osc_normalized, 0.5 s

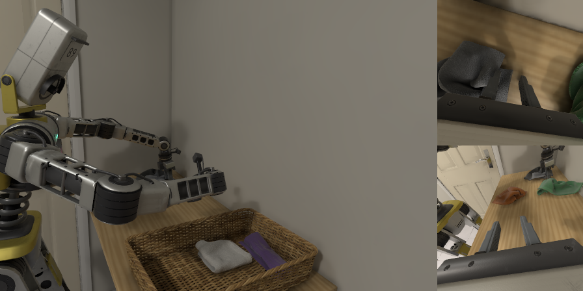R 454 -150 185, -26 89 -38, 96 28 0, 40. L 596 424 21, 18 14 -97, 14 -98 -11, 37. Base. Camera 180 -1028 532, 43 88 -21, 90 -43 4

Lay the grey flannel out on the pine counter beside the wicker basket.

[0.000, 0.000, 0.000, 0.000, 0.000, 0.000, 0.28, -0.001, 0.024, -0.010, 0.017, 0.001, 0.001, 0.54, 0.000, 0.000, 0.000]
